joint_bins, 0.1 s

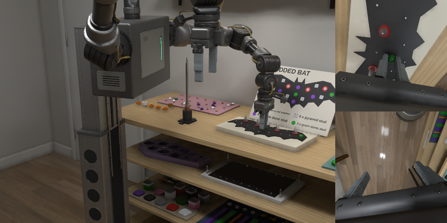R joints -27 142 34 98 -77 44 131, 477 -416 450, 0 0 -100, 0 100 0, 110. L joints 84 46 -109 94 -67 -5 -58, 507 365 50, -1 0 -100, -26 -97 1, 17. Torso joints 780. Base. Camera 804 -1465 679, -37 88 -29, 92 38 -2

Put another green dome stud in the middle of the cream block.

128 128 128 128 128 128 128 255 127 128 128 127 129 128 128 0 128 128 128 128
